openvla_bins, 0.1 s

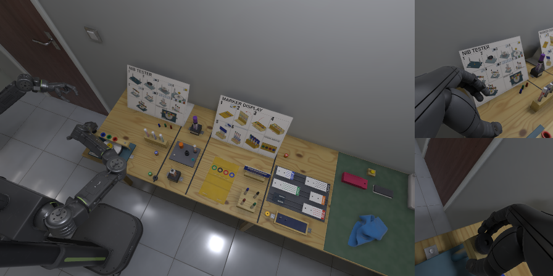R -685 -33 1423, 0 44 90, -19 -88 43, 40, tips 13 14 105, 20 65 105, 5 69 106, -9 34 56, -18 33 50. L -713 -215 1256, 52 67 52, -58 73 -36, 41, tips 13 -13 105, 20 -66 106, 5 -66 105, -9 -34 55, -18 -32 50. Base. Camera 1382, 0 -44 -90

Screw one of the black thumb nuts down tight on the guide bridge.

130 128 128 128 128 128 80 128 128 128 128 128 128 128 128 128 128 128 128 128 128 128 128 128 128 128 128 128 129 128 128 128 128 128 128 128 128 128 128 128 128 128 128 128 128 128 128
